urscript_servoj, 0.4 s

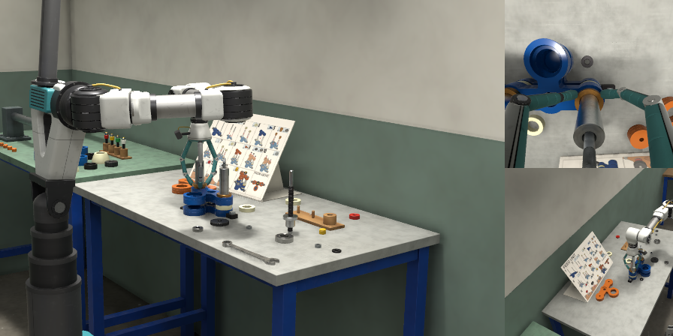R joints 99 34 -94 122 91 -87 27, 499 -41 77, 0 0 -100, 49 87 0, 42, tips 0 -27 198, 24 14 199, -24 14 199. Torso joints 283. Base. Camera -815 -2115 644, 58 79 -21, 81 -59 1
servoj([1.7228, 0.5884, -1.6391, 2.1331, 1.5869, -1.5197, 0.4796])
rq_move(193)
set_thumb([0.000, -0.027, 0.198])
set_index([0.024, 0.014, 0.199])
set_middle([-0.024, 0.014, 0.199])
set_torso([0.283])
set_base([0.000, 0.000, 0.0000])

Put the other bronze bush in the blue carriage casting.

servoj([1.7248, 0.5881, -1.6367, 2.1333, 1.5895, -1.5216, 0.4800])
rq_move(188)
set_thumb([0.000, -0.028, 0.198])
set_index([0.026, 0.016, 0.199])
set_middle([-0.026, 0.015, 0.199])
set_base([0.000, 0.000, -0.0001])
